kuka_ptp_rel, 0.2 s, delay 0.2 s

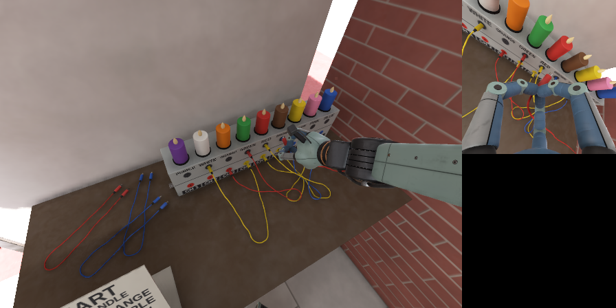R joints -21 6 122 90 24 -34, 452 291 282, 44 63 -64, 86 -50 10, 0, tips 0 -9 134, 5 2 131, -7 6 134. Torso joints 270. Base. Head 30 51. Camera 38 248 714, 54 32 -78, 51 -86 0

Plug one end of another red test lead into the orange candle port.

PTP_REL {A1 -4.95, A2 5.54, A3 -0.64, A4 10.80, A5 -1.83, A6 -12.19}
GRIP(12.6)
